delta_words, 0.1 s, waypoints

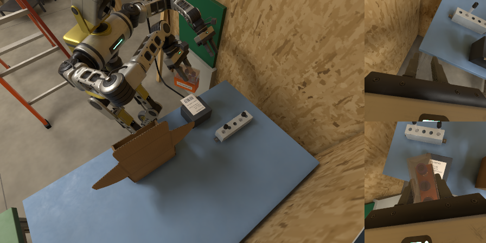R 23 574 573, 51 82 -27, -46 0 -89, 44. L 170 649 815, 55 68 -48, -66 0 -75, 29. Base. Camera 1656, 0 86 50, 100 1 0

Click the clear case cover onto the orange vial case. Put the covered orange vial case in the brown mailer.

R right 0 close 10 L right 0 B497500499
